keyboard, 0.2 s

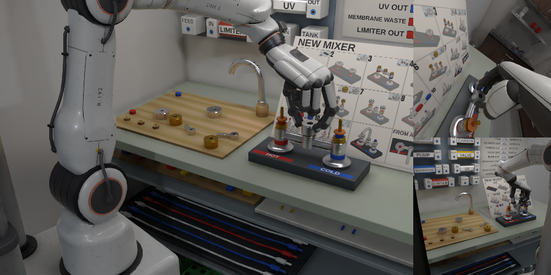R 229 461 1031, 6 100 -4, 79 -7 -61, 29, tips 19 40 175, 34 91 177, 8 91 177, -14 57 91, -30 56 82. Base. Camera 587, -2 43 90, 100 4 0

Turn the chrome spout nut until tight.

> w1 e8 x16 thumb 0 6 -3 index -1 -4 -2 middle 0 -4 -1 ring 0 0 -3 little 0 2 -3
